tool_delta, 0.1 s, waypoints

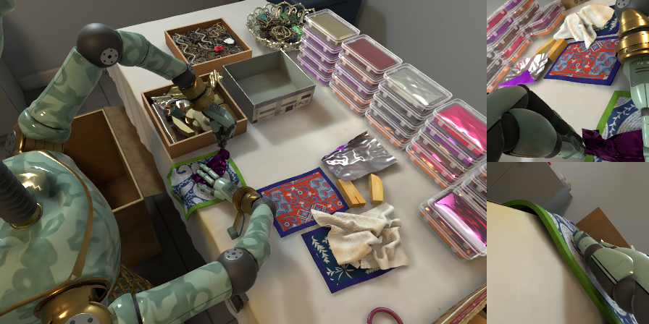R -24 767 469, -22 92 33, -64 -39 66, 25, tips 47 87 62, 22 120 81, 4 129 86. L -17 649 552, -2 98 -18, -99 1 11, 0, tips 11 -35 106, 14 -43 106, 6 -37 54. Camera 1476, 5 79 61, 100 -6 0

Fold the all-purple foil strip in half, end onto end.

R500499502502499501496t499500500i499494506m500499501 L488487513500502497500t502488496i502511496m500500500
